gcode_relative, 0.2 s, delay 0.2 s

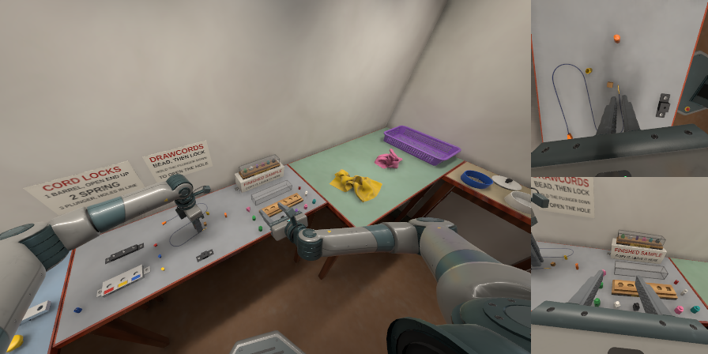R 584 -137 127, 88 23 -42, 25 -97 0, 75. L 618 184 38, 0 0 -100, -84 -54 0, 13. Base. Camera 138 -18 731, 72 -15 -67, -21 -98 0

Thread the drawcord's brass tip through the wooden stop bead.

T2 G91 G1 X0.0 Y0.0 Z-8.8 A0.0 B0.1 C-0.4 S12.7
